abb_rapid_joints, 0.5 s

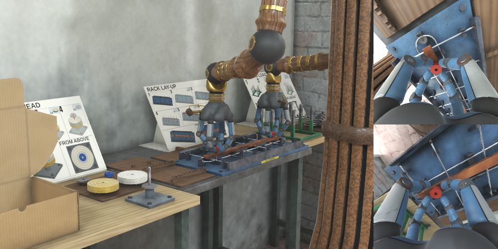R joints -9 4 -13 79 1 -82 -11, 524 -71 869, 0 0 -100, 84 54 0, 44, tips 0 -32 179, 31 0 178, 0 31 178, -31 0 178. L joints -49 -22 37 97 13 -79 -132, 402 291 869, 0 0 -100, 81 59 0, 28, tips 0 25 177, 23 1 176, 1 -23 176, -24 -1 177. Torso joints 716. Base. Camera -1326 1398 1353, 85 -48 -19, -49 -87 0
T_ROB_R: MoveAbsJ [-8.8,3.7,-13.2,78.5,0.9,-82.1,-10.9], vmax, fine, tool0;
T_ROB_R: g_MoveTo 43.6;
T_ROB_R: Set_thumb [0.0,-32.0,179.1];
T_ROB_R: Set_index [31.2,0.0,178.5];
T_ROB_R: Set_middle [0.0,31.2,178.5];
T_ROB_R: Set_ring [-31.2,0.0,178.5];
T_ROB_L: MoveAbsJ [-49.2,-22.4,37.0,97.4,13.4,-79.3,-131.9], vmax, fine, tool0;
T_ROB_L: g_MoveTo 28.1;
T_ROB_L: Set_thumb [0.0,24.5,176.5];
T_ROB_L: Set_index [23.3,1.0,176.4];
T_ROB_L: Set_middle [0.6,-23.1,176.3];
T_ROB_L: Set_ring [-24.5,-0.7,177.1];
Set_torso [716.5];
Set_base [0.0,0.0,0.0];

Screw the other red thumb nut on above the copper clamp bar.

T_ROB_R: MoveAbsJ [-7.3,3.8,-14.9,78.4,0.9,-82.2,-55.3], vmax, fine, tool0;
T_ROB_R: g_MoveTo 43.5;
T_ROB_R: Set_thumb [0.0,-32.7,178.2];
T_ROB_R: Set_index [31.5,0.0,178.6];
T_ROB_R: Set_middle [0.0,31.5,178.6];
T_ROB_R: Set_ring [-31.5,0.0,178.6];
T_ROB_L: MoveAbsJ [-35.0,-19.1,29.5,97.5,9.5,-80.6,-90.1], vmax, fine, tool0;
T_ROB_L: g_MoveTo 31.5;
T_ROB_L: Set_thumb [0.0,26.2,175.7];
T_ROB_L: Set_index [24.7,1.0,175.6];
T_ROB_L: Set_middle [0.6,-24.1,175.3];
T_ROB_L: Set_ring [-24.6,0.1,175.9];
Set_base [-0.1,0.0,0.0];
